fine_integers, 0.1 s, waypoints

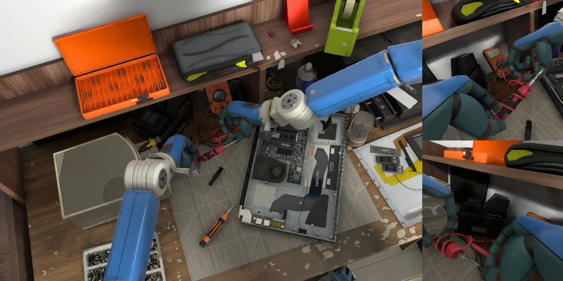R 641 56 72, 1 53 -85, 97 19 13, 0, tips 18 35 106, 19 52 108, 6 45 63. L 614 160 76, -14 -40 -91, -94 33 0, 10, tips 16 -33 124, 21 -59 125, 3 -57 126. Camera 169 279 990, 45 -17 -87, -48 -88 -7
64089,5616,7239,-17079,-21409,-6224,0,1752,3534,10617,1908,5175,10795,635,4465,6252,61390,15981,7618,16010,-22563,3598,1032,1641,-3300,12432,2099,-5917,12537,335,-5748,12574

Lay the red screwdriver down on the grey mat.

64874,5459,6404,-17111,-21183,-6339,0,1879,4602,10049,2176,4078,10003,635,4470,6248,62458,16117,7077,15931,-23398,2998,0,1779,-5535,11612,2017,-4419,11945,404,-4961,12224
